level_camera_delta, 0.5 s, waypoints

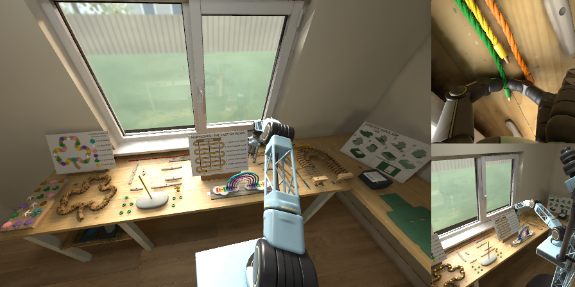R 331 901 936, -2 100 -7, -33 -7 -94, 7, tips 0 -11 158, 30 125 157, 0 19 161, -30 121 161. Base. Camera 906, 0 65 76, 100 0 0

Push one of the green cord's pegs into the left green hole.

R500498499500500501493t500514490i500487510m500473483r500490508 B500500500
